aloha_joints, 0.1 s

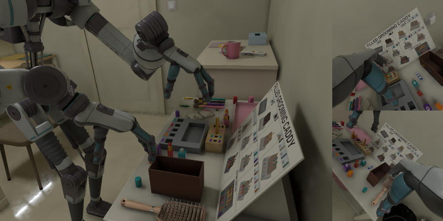R joints 31 77 -30 120 57 -45 24, 582 -375 169, 3 3 -100, 94 34 4, 119, tips 21 -14 152, 30 130 154, 6 130 155. L joints 60 9 -48 106 10 -103 50, 687 -91 229, 0 0 -100, -100 0 0, 119, tips 22 14 152, 30 -130 154, 6 -130 154. Torso joints 517. Base. Camera 864 -794 528, -31 84 -44, 95 31 -7
[1.040, 0.163, -0.839, 1.854, 0.177, -1.789, 0.873, 1.00, 0.022, 0.014, 0.152, 0.030, -0.130, 0.154, 0.006, -0.130, 0.154, 0.544, 1.343, -0.529, 2.102, 0.988, -0.793, 0.416, 1.00, 0.021, -0.014, 0.152, 0.030, 0.130, 0.154, 0.006, 0.130, 0.155, 0.517, 0.000, 0.000, 0.000]

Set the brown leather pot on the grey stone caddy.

[1.039, 0.163, -0.838, 1.855, 0.177, -1.789, 0.874, 1.00, 0.022, 0.014, 0.152, 0.030, -0.130, 0.154, 0.006, -0.130, 0.154, 0.525, 1.245, -0.463, 2.151, 0.874, -0.876, 0.474, 1.00, 0.021, -0.014, 0.152, 0.030, 0.130, 0.154, 0.006, 0.130, 0.155, 0.518, 0.000, 0.000, 0.000]
